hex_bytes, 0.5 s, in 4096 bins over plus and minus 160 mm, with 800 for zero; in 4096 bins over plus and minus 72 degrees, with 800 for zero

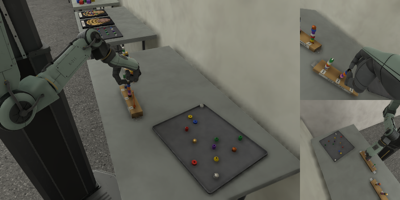R -107 487 757, 2 100 1, 94 -3 35, 3, tips 22 40 129, 24 69 131, 8 54 75, -14 52 68. Base. Camera 594, -2 61 79, 100 3 0

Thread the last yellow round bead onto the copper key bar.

800800805800800800E607F47C37FF7F385B8008007F385B8017F284D800800800
